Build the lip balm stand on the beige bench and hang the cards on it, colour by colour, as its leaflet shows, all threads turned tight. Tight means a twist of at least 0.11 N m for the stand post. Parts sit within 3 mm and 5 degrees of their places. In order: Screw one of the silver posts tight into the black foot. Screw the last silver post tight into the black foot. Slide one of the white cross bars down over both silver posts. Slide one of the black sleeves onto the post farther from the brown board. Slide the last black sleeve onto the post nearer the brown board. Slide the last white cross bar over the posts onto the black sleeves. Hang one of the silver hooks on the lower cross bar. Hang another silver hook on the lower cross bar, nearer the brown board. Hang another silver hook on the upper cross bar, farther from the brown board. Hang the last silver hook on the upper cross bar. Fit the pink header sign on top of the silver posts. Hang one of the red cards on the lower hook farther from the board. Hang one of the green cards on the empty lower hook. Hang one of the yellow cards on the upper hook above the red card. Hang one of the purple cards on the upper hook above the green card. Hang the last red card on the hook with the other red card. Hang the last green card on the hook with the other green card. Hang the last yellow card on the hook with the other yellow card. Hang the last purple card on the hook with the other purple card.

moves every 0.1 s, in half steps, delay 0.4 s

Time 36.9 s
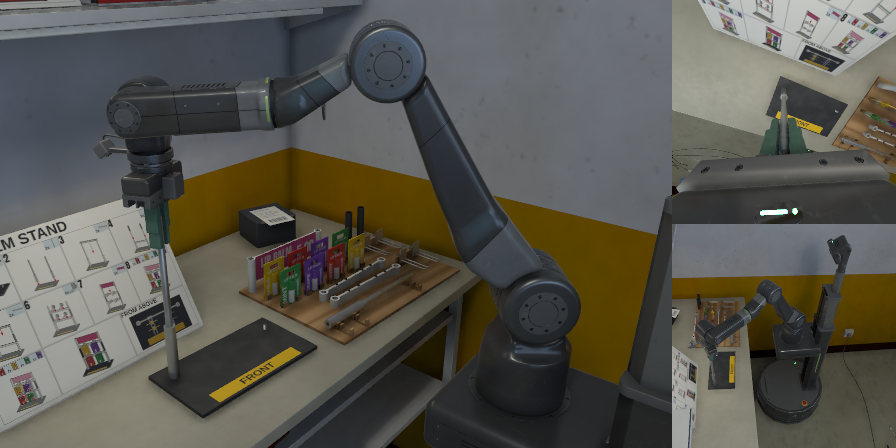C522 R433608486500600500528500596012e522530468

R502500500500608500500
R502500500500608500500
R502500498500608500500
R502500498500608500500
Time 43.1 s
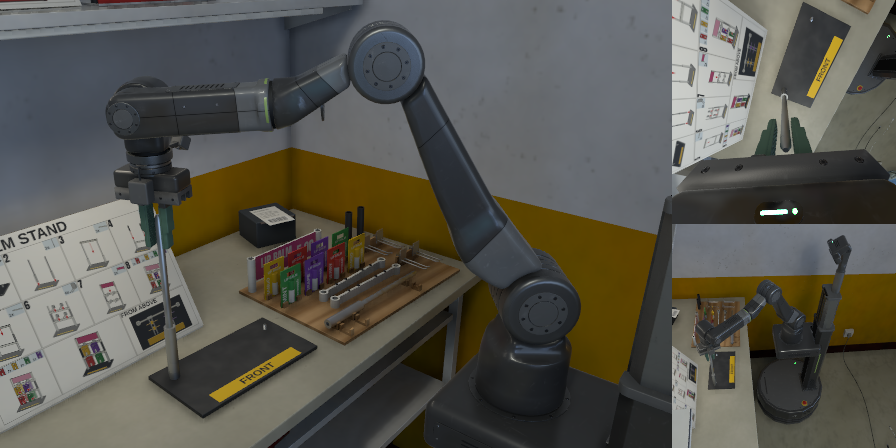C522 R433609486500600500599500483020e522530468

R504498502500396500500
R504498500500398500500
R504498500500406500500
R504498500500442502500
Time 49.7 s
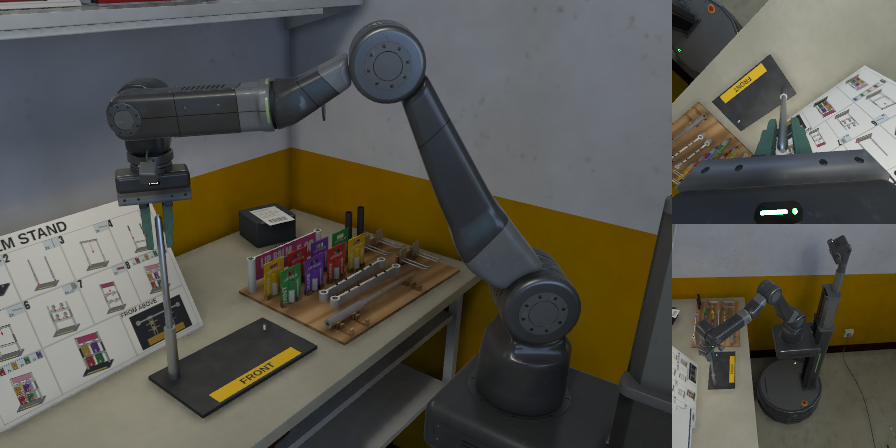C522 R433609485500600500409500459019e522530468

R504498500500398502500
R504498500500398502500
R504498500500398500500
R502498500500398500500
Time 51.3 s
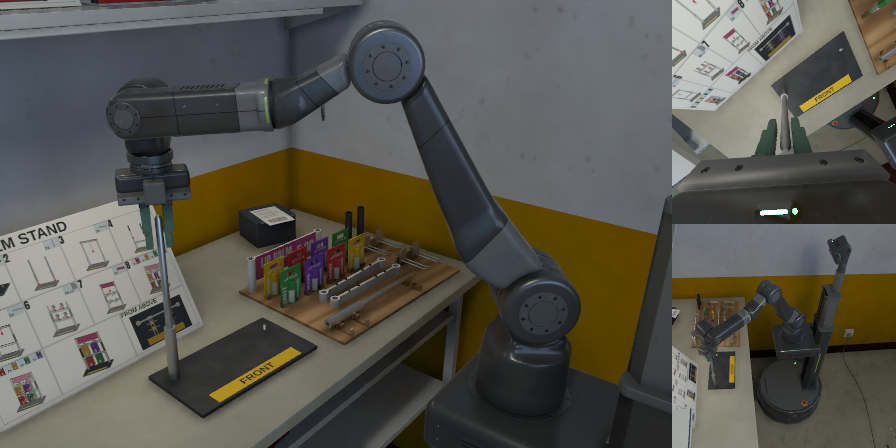C522 R433609486500600500592500540019e522530468

R502500500500442500500
R504498500500480500500
hold
R504498502500500502480
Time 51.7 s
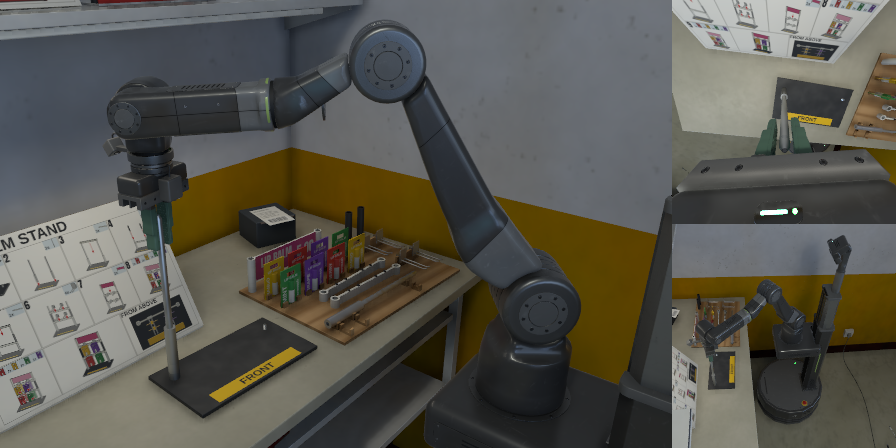C522 R433609485500600500537500593019e522530468

R504498502
hold
hold
hold
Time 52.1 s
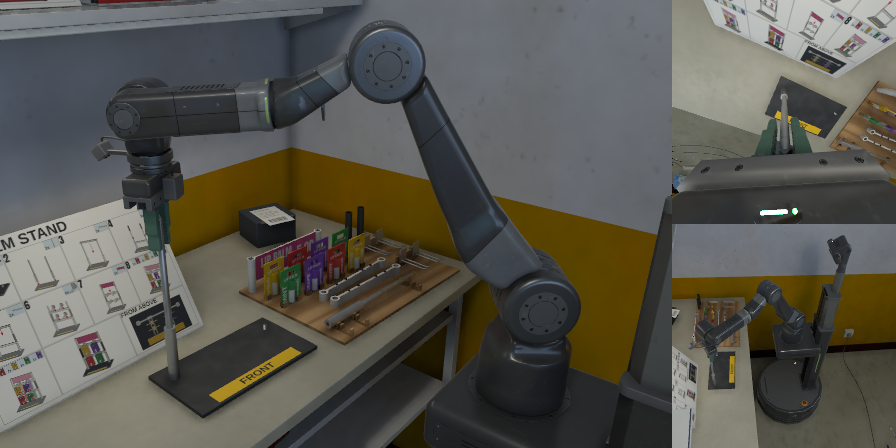C522 R433609485500600500521500598019e522530468

hold
R502498500500504500500
R502500500500516500500
R504500500500534500500
R504500500500564500500
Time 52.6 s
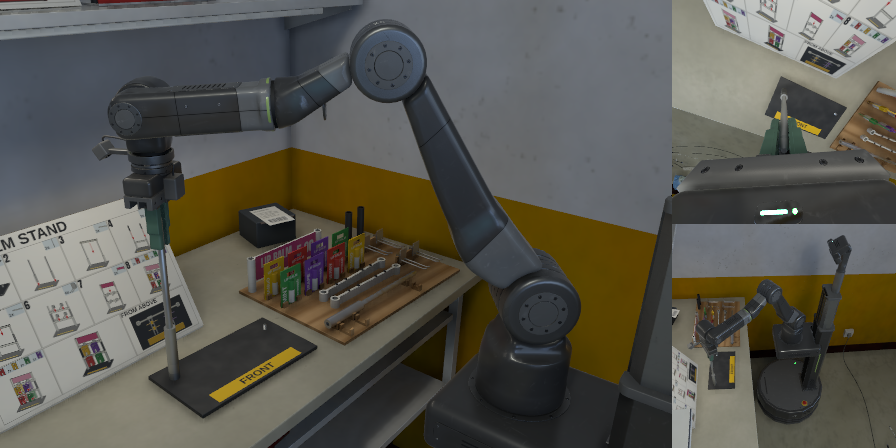C522 R433609486500600500521500598011e522530468

R502500500500590500500
R502500500500600500500
R502500500500602500500
R502500500500604500500
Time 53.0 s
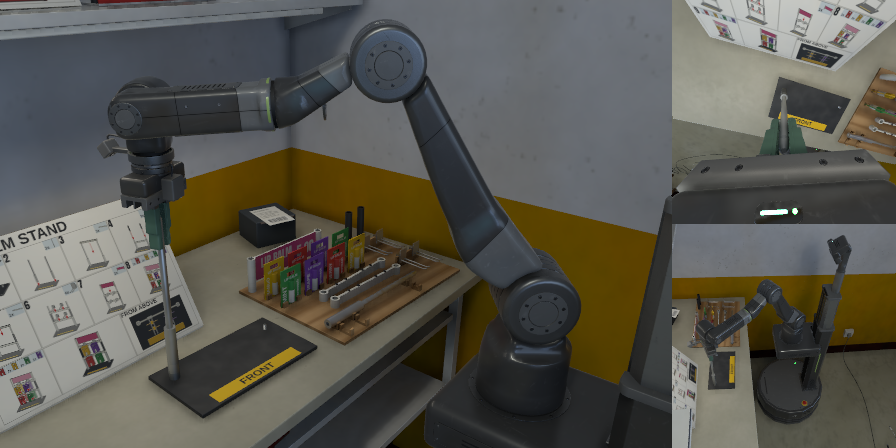C522 R433609486500600500540500592011e522530468

R502500500500604500500
R502500500500602500500
R502500500500602500500
R502500500500604500500
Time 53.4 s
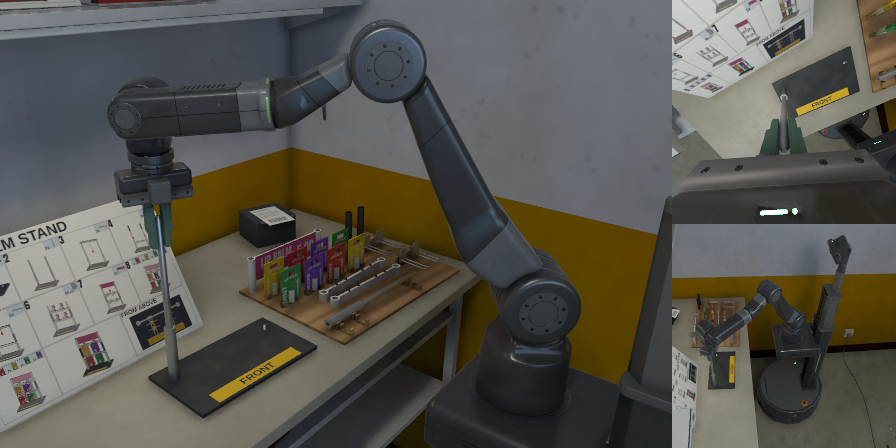C522 R433609486500600500592500539011e522530468

R502500500500604500500
R502500500500602500500
R502500500500602500500
R502500500500604500500
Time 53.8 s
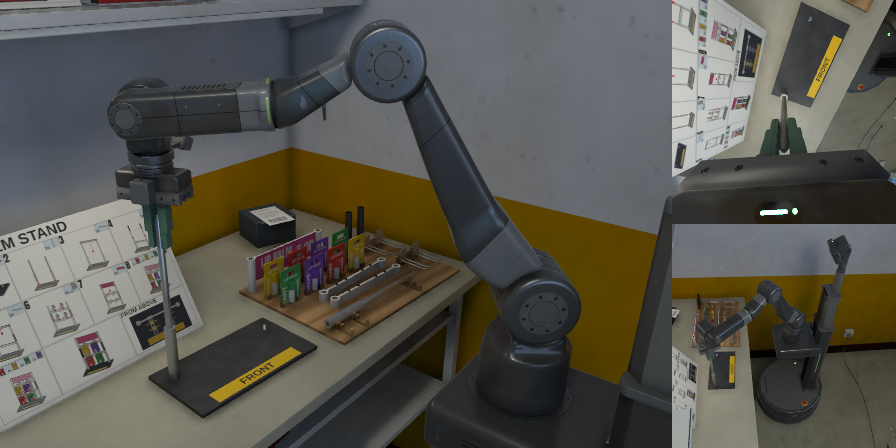C522 R433609486500600500593500462011e522530468

R500500500500604500500
R500500500500602500500
R500500500500602500500
R500500500500604500500
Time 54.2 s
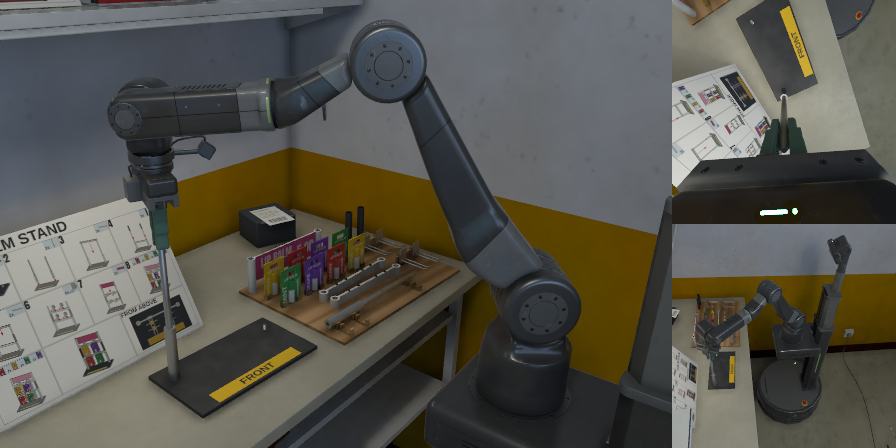C522 R433609486500600500539500408011e522530468

R502500500500604500500
R502500500500602500500
R502500502500602500500
R502500502500602500500
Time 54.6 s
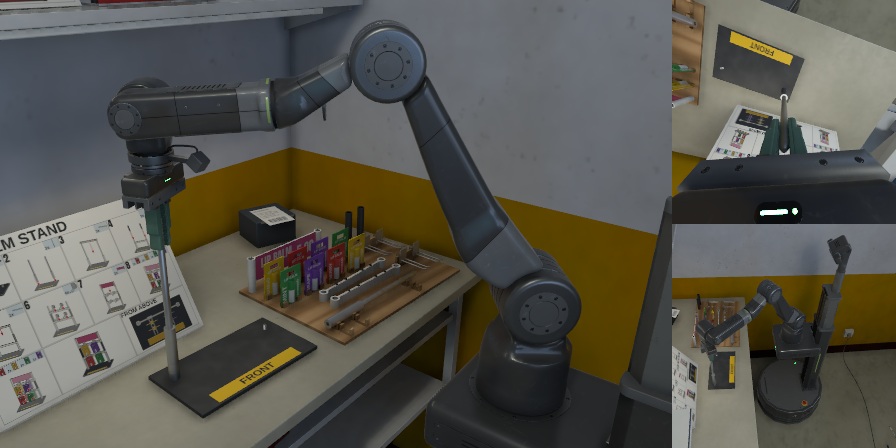C522 R433609486500600500462500408011e522530468

R502500502500604500500
R502500502500604500500
R502500500500602500500
R502500500500604500500
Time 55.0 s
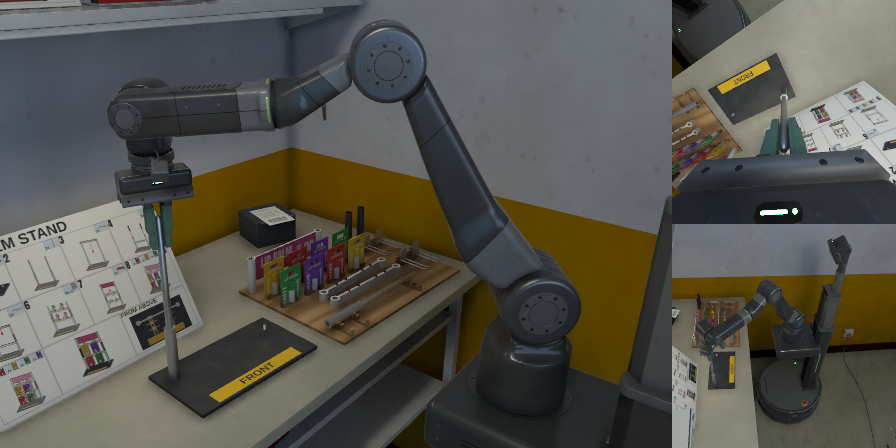C522 R433609485500600500408500462011e522530468

R502498500500604500500
R502498500500604500500
R502498500500596500500
R502498500500560500500
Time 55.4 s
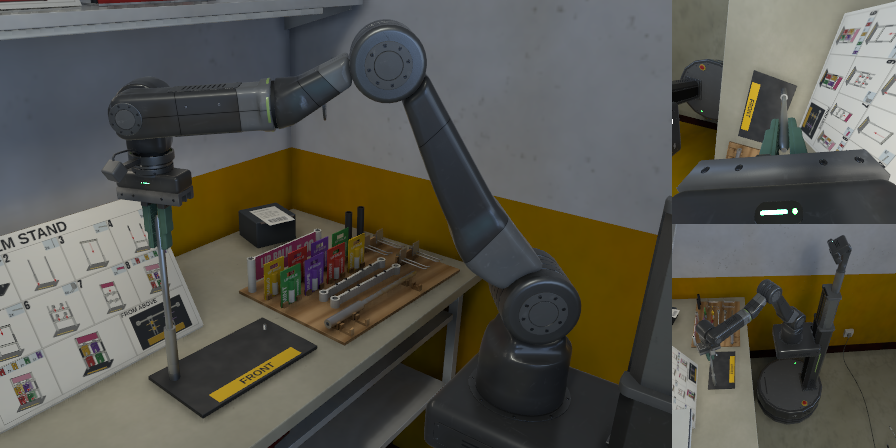C522 R433609486500600500408500538011e522530468

R504498500500522500500
hold
hold
R504498502500500500512
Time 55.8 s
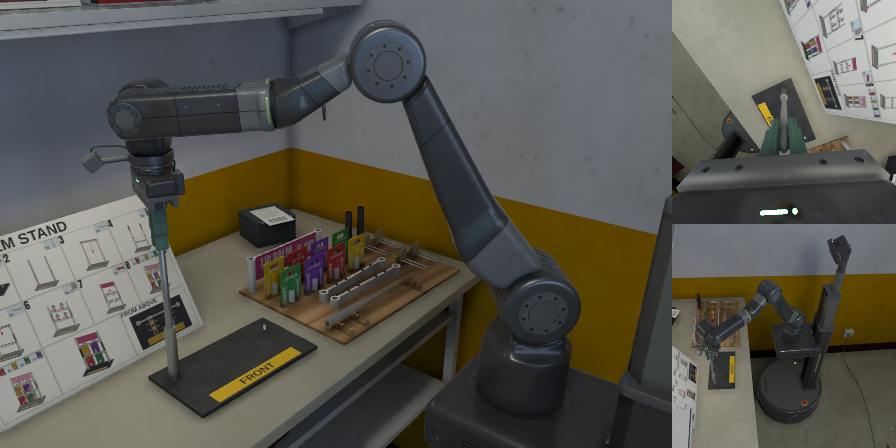C522 R433609486500600500456500590012e522530468

hold
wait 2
R502498500
hold
hold
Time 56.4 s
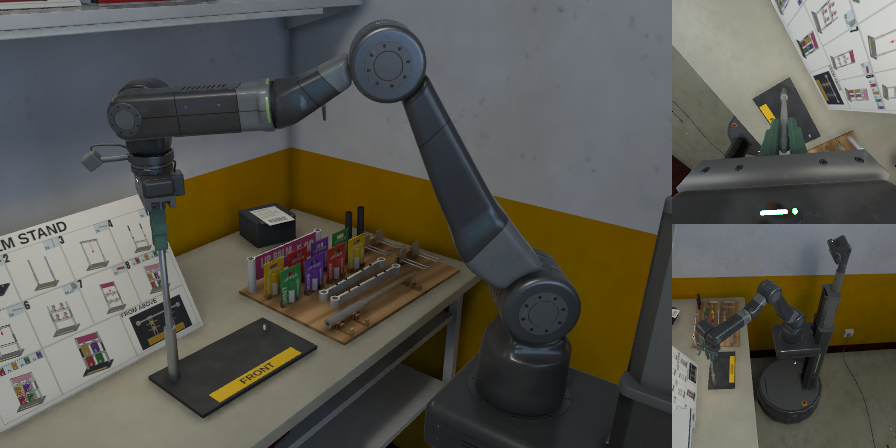C522 R433609486500600500460500591012e522530468

hold
R504486500
R504470500
R504448500
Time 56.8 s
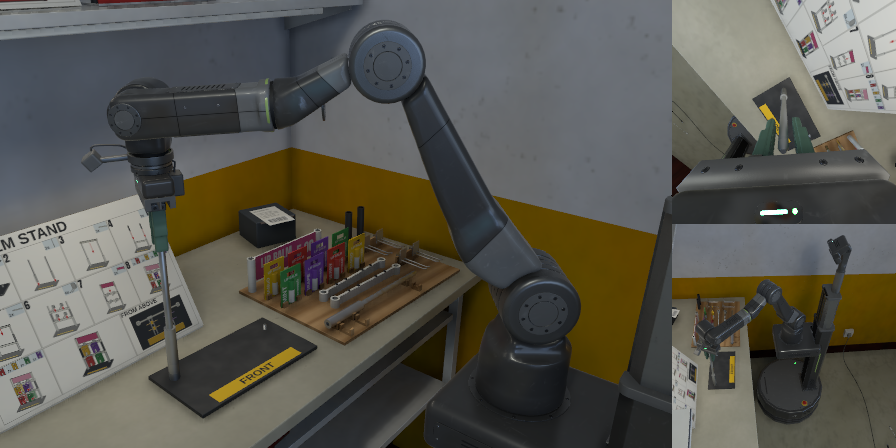C522 R433609486500600500460500591023e522530468

R508436502500500500497
R520442513498500502500
R537460525496498504500
R559486542492496506500
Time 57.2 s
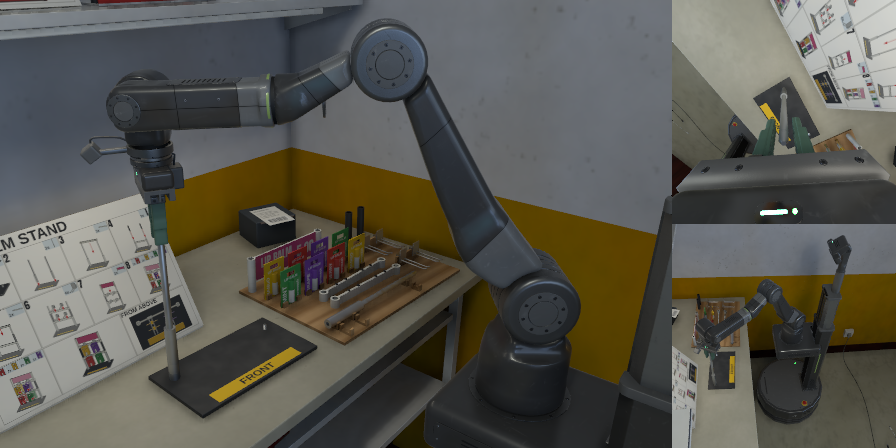C522 R433605486500600500460500591023e523530468

R574506554490496508500
R578522559490496510500
R576532554490494512500
R572540552488492512500
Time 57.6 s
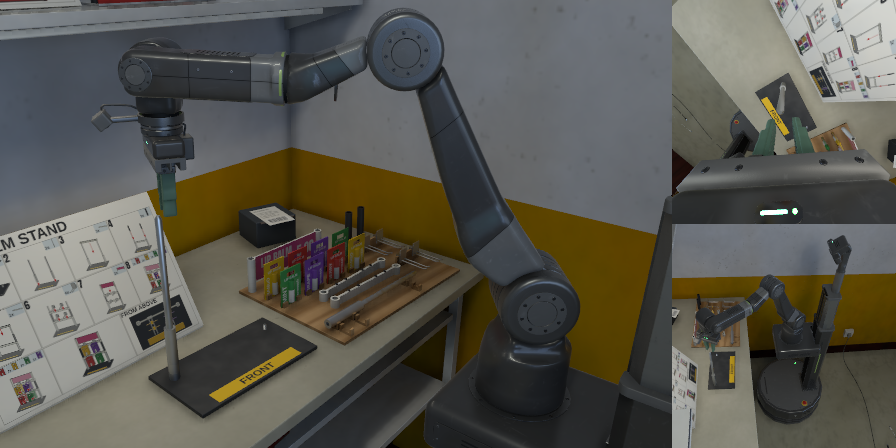C522 R439594489498600498459501591021e528526470

R572544552486490512500
R568550550484490513500
R566552548483490515500
R564556548485488516500
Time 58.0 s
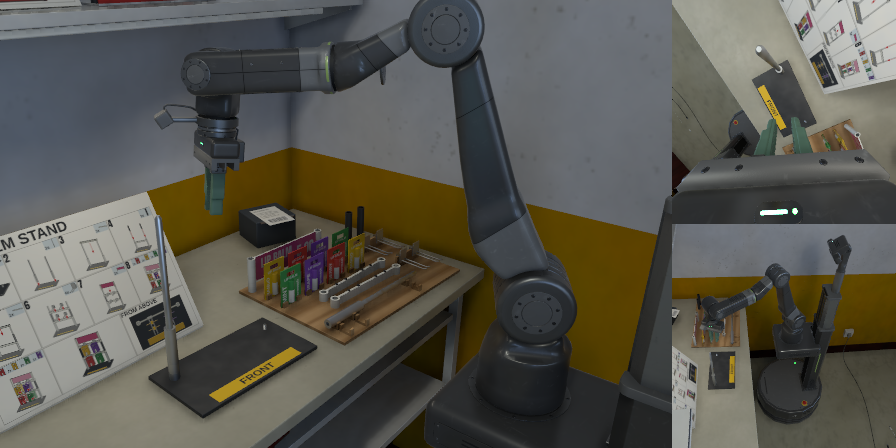C522 R455600502490599489455505589020e543519475

R565556546485488518500
R565558546483488517500
R565558546485488516500
R565560544487490516500
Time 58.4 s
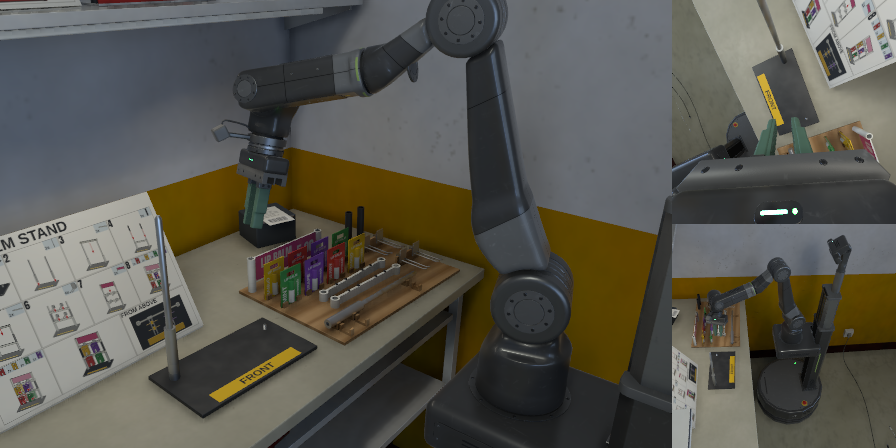C522 R469612513481595476447511584020e551517480

R565558542489490516500
R565558544491490516500
R567558544491492516500
R567560544492492514500
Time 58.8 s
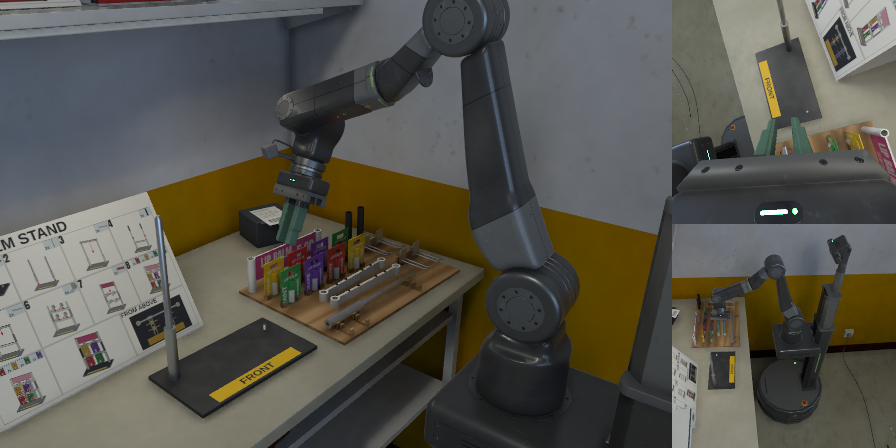C522 R483625524472588463438513577020e552518489

R567558542494492514500
R567558542495494516500
R569558542497494516500
R567556540498494514500
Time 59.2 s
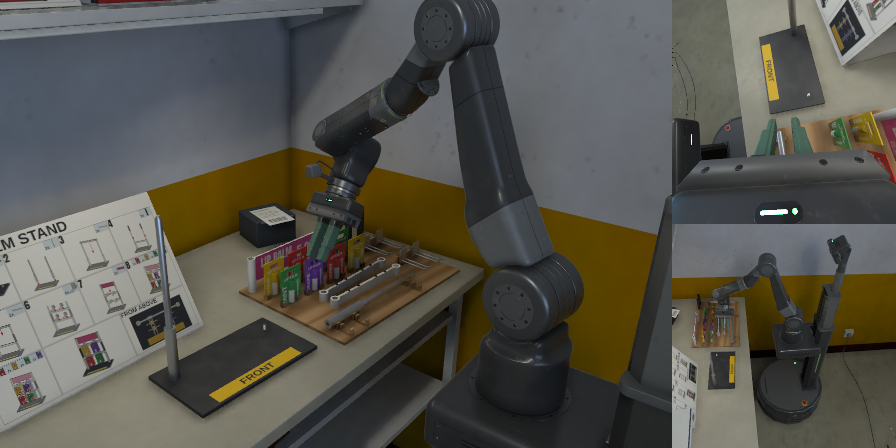C522 R498638534464581454432511572020e551522502

R561552536498494512500
R547542530500496510500
R535530521500498508500
R522516509500498504500
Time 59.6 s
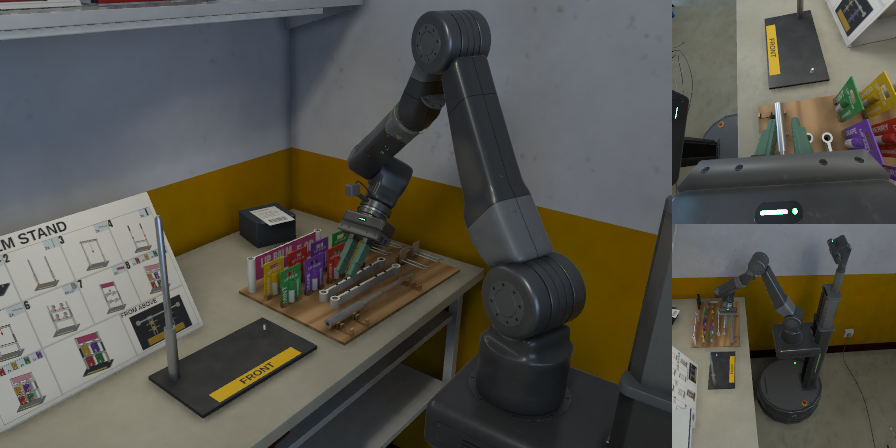C522 R512652544457575449427505568020e552530519

R510506502
hold
hold
hold
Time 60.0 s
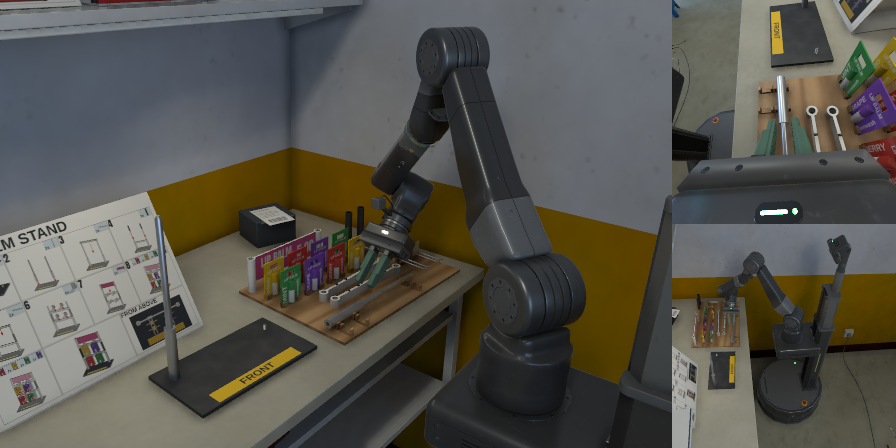C522 R522660550453570447425500566020e556537532

hold
hold
R498500496
hold
R500498496
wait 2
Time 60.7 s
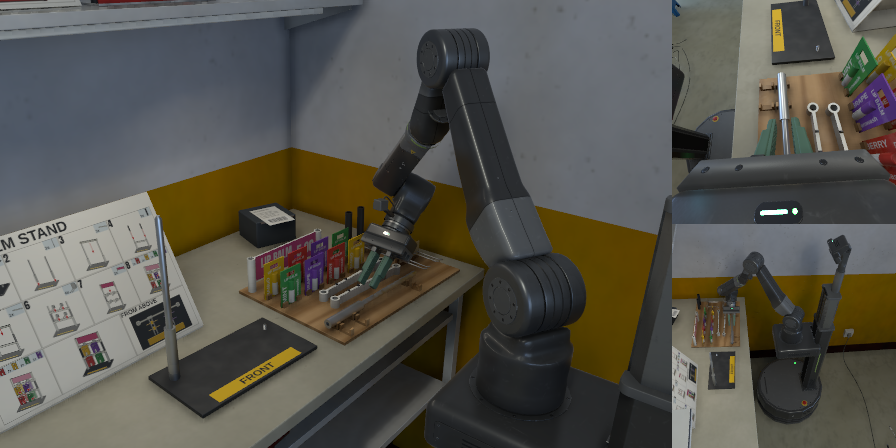C522 R522661550453571447425500566020e556538534

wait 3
R500510498
R500524498
R498536498500498500500
R500542500502498500500
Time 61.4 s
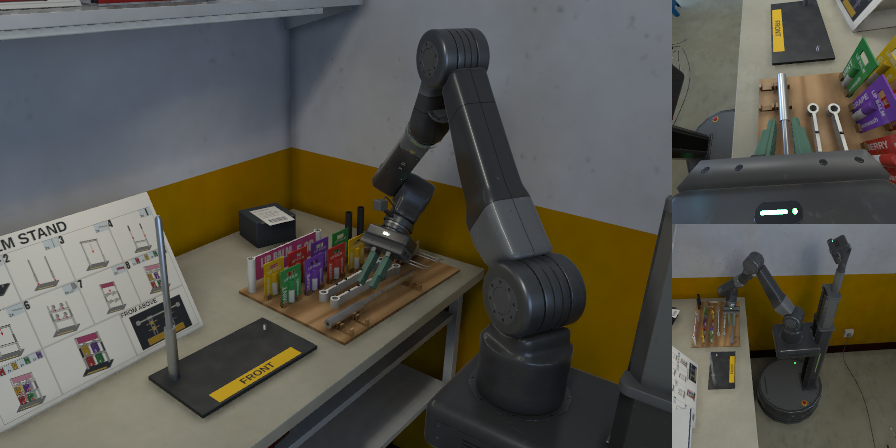C522 R522661550453571447425500566020e556538533

R500536498
R502526498
R502514498
hold
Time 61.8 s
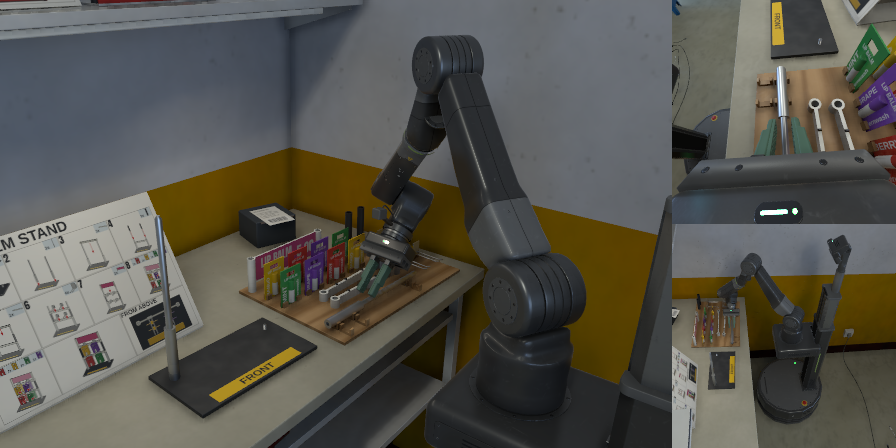C522 R522667550454571446424500565020e555541537

hold
R500498496500500500480
hold
hold
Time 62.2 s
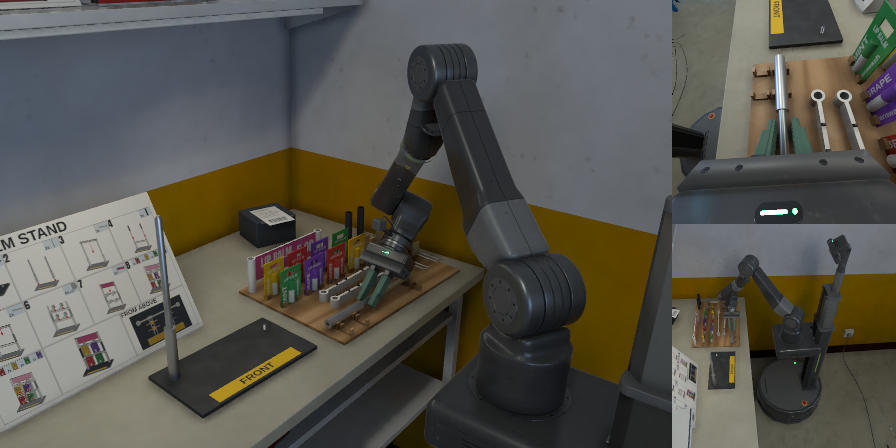C522 R522672550454571447424500565020e553546540

hold
R500498498
hold
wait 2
R500486498
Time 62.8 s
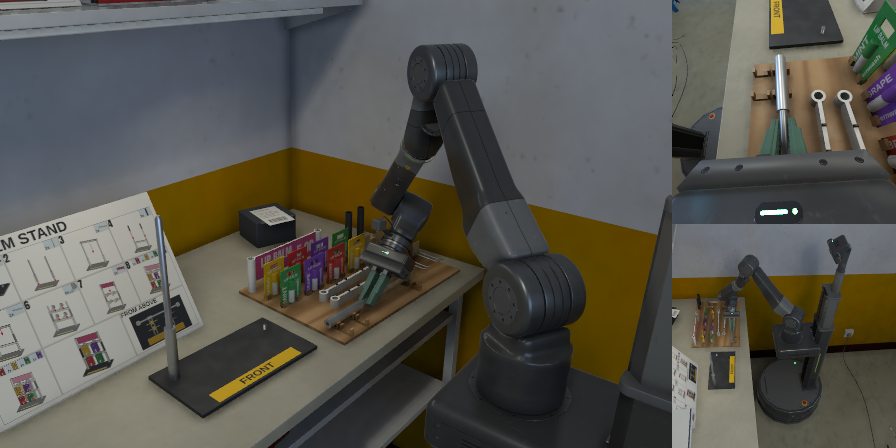C522 R522672550454571446424500565011e553546540

R500470498
R498450496506498498500
R492434494512496496500
R482434489520492491500
R476446487526488487500
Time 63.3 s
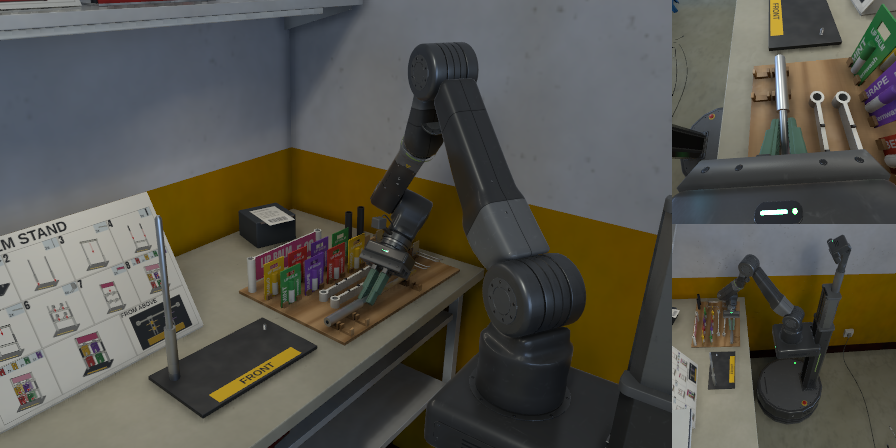C522 R522670550454571447424500565011e553545540

R472456487530488487500
R470464487532488487500
R464470485532488487500
R461472483530488487500
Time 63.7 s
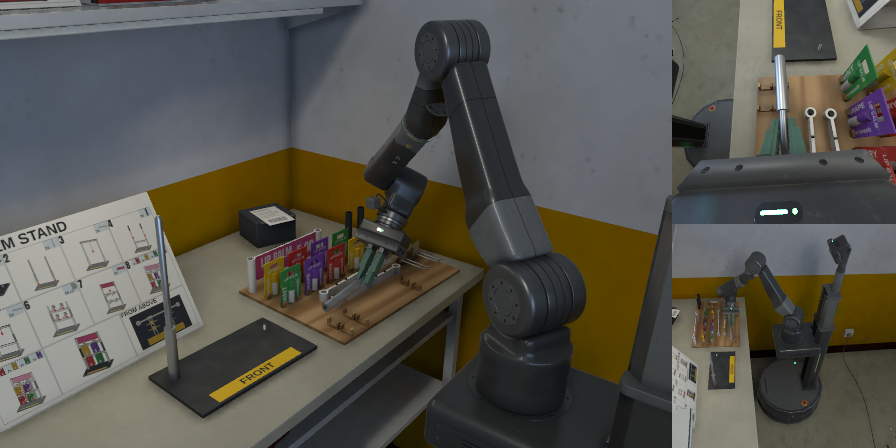C522 R519657549460579454421496562011e554534527

R459476481530488489500
R457478479532488489500
R453480478532486487500
R451482478532486485500
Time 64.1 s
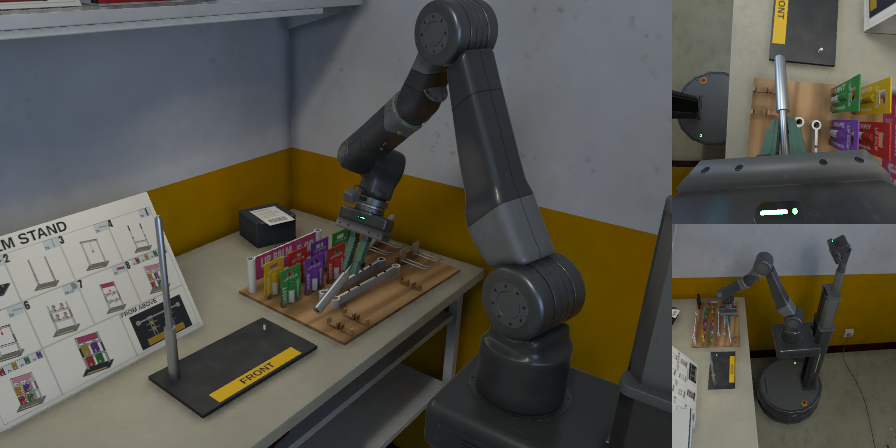C522 R512650546472592471415491552011e552525510

R451482480532488487500
R451482478530488489500
R453484478530488489500
R453486480532488487500
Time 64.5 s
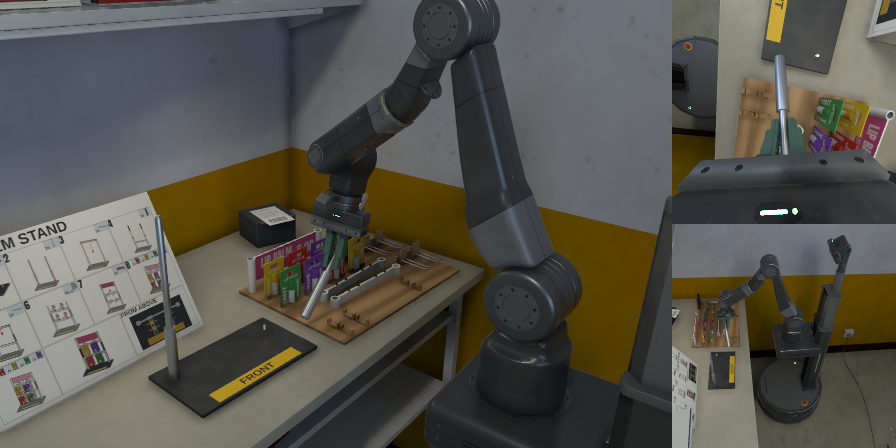C522 R502646542484598493409488541011e550521496

R455486481532488489500
R457486481532486489500
R461486481532486489500
R461488483532488491500
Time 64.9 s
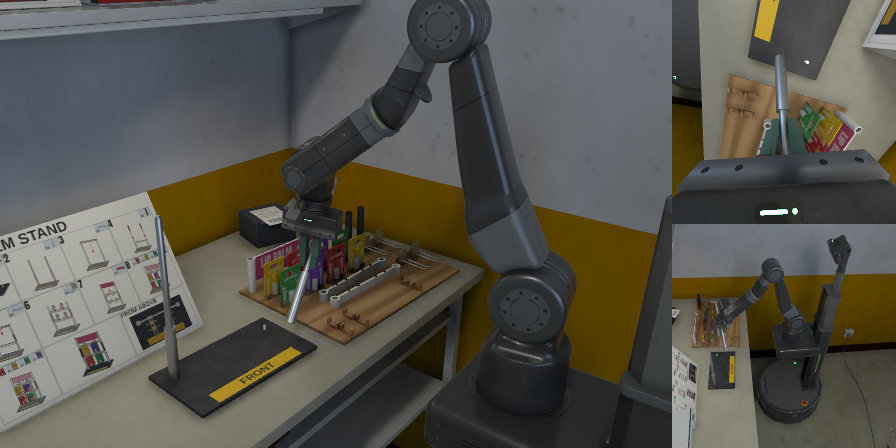C522 R491642538493598516405489529011e546520487

R465490483532488491500
R467490483532486489500
R468490485532486489500
R470492487530488491500
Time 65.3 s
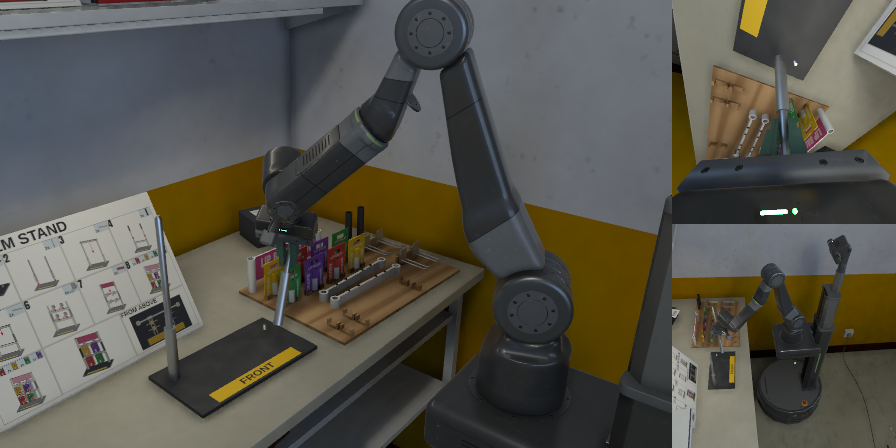C522 R481640533499592540402492517011e540521480

R476494487524490493500
R484494491518492497500
R492496496512496498500
R498498498506498498500
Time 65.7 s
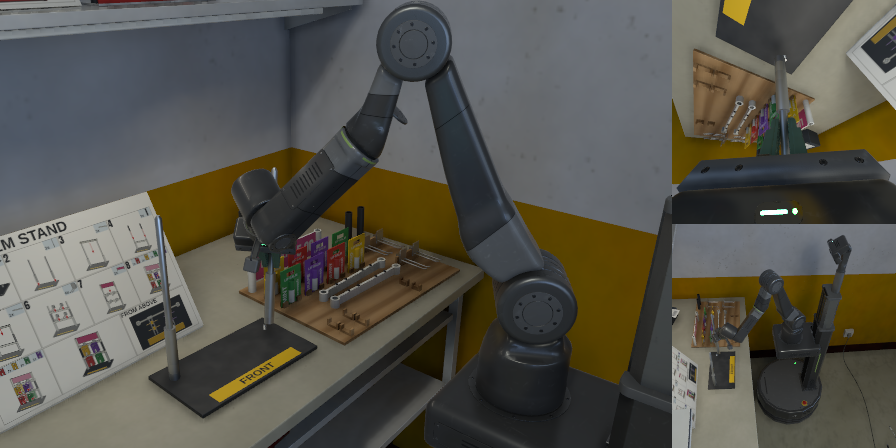C522 R473638530501579561400497506011e533524476

hold
hold
hold
hold
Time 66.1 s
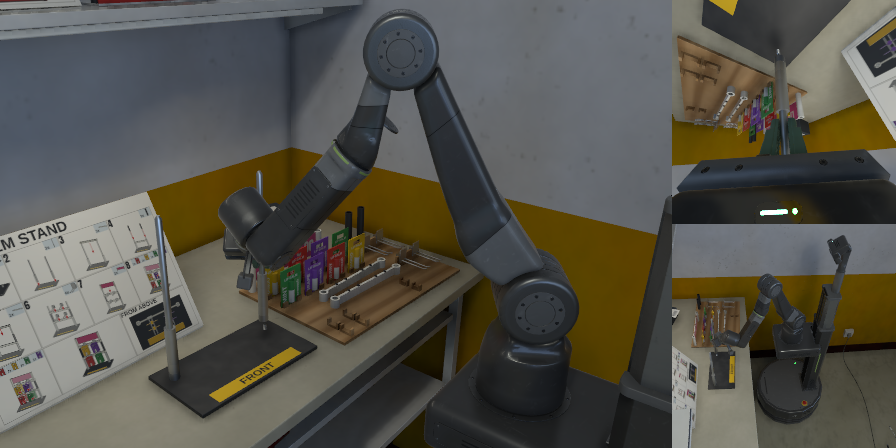C522 R469637528500571570400500501011e528527473

R504498500
R506498502
hold
hold
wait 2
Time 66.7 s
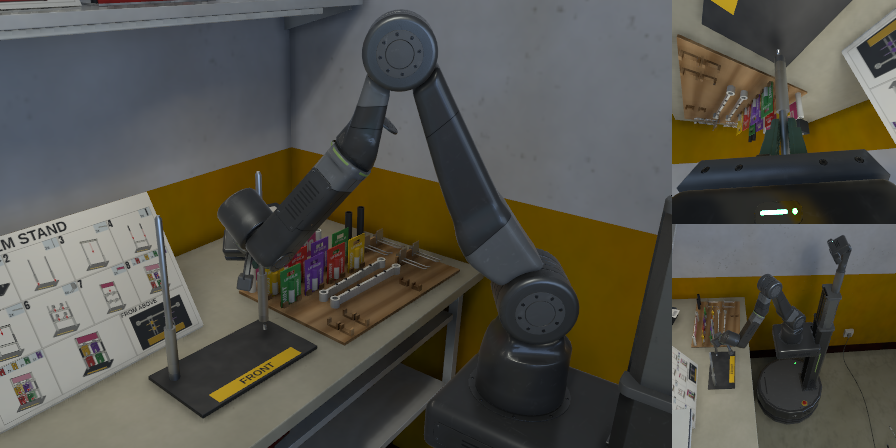C522 R469637528500571571400500500011e527527473

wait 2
R502502500
R504508500
R504508500
R502508500
R502506500
R502506500
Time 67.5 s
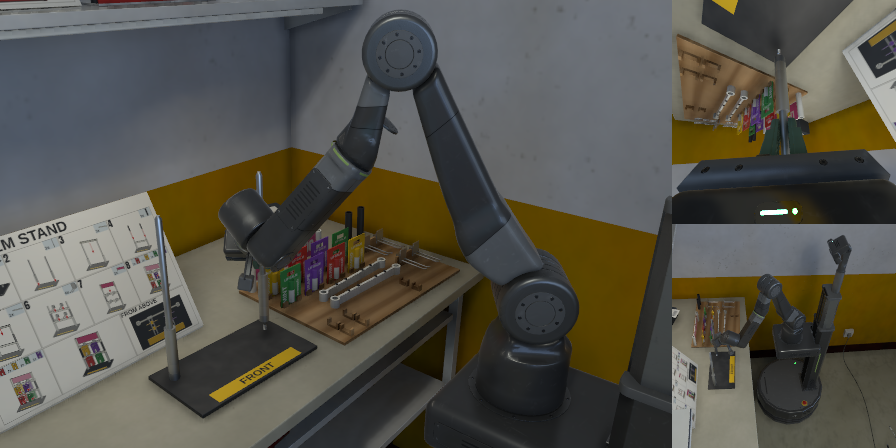C522 R470638528500571571400500500011e527527473

R502506498
R502506498
R502506500
R504506500
